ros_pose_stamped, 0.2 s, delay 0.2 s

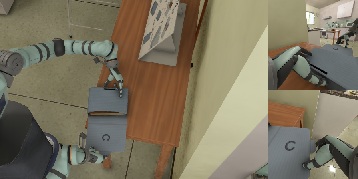R 575 9 803, -11 54 -84, 93 -23 -27, 40, tips 13 5 105, 13 79 106, 5 37 62. L 557 301 834, -15 -70 -70, -92 35 -16, 60, tips 13 10 102, 13 -90 103, 5 -36 63. Base. Camera 820 -365 2205, -11 45 -89, 97 24 1
right_pose: {position: {x: 0.5752, y: 0.0094, z: 0.8034}, orientation: {x: -0.777, y: -0.561, z: -0.117, w: 0.261}}
right_gripper: {position: 0.0398}
right_thumb: {thumb_x: 0.0132, thumb_y: 0.0052, thumb_z: 0.1049}
right_index: {index_x: 0.0126, index_y: 0.0786, index_z: 0.1065}
right_middle: {middle_x: 0.0050, middle_y: 0.0367, middle_z: 0.0621}
left_pose: {position: {x: 0.5565, y: 0.3012, z: 0.8338}, orientation: {x: 0.495, y: -0.776, z: 0.279, w: 0.272}}
left_gripper: {position: 0.0600}
left_thumb: {thumb_x: 0.0131, thumb_y: 0.0096, thumb_z: 0.1020}
left_index: {index_x: 0.0129, index_y: -0.0897, index_z: 0.1035}
left_middle: {middle_x: 0.0049, middle_y: -0.0362, middle_z: 0.0627}
base: {forward: 0.0000, left: 0.0000, turn_left: 0.000}

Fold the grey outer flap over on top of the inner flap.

right_pose: {position: {x: 0.5705, y: 0.0132, z: 0.8112}, orientation: {x: -0.727, y: -0.636, z: -0.188, w: 0.177}}
right_gripper: {position: 0.0000}
right_thumb: {thumb_x: 0.0159, thumb_y: 0.0443, thumb_z: 0.0951}
right_index: {index_x: 0.0154, index_y: 0.0384, index_z: 0.0994}
right_middle: {middle_x: 0.0053, middle_y: 0.0367, middle_z: 0.0595}
left_pose: {position: {x: 0.5563, y: 0.3013, z: 0.8288}, orientation: {x: 0.504, y: -0.772, z: 0.269, w: 0.279}}
left_gripper: {position: 0.0450}
left_thumb: {thumb_x: 0.0165, thumb_y: 0.0055, thumb_z: 0.1027}
left_index: {index_x: 0.0070, index_y: -0.0733, index_z: 0.1063}
left_middle: {middle_x: 0.0049, middle_y: -0.0362, middle_z: 0.0628}
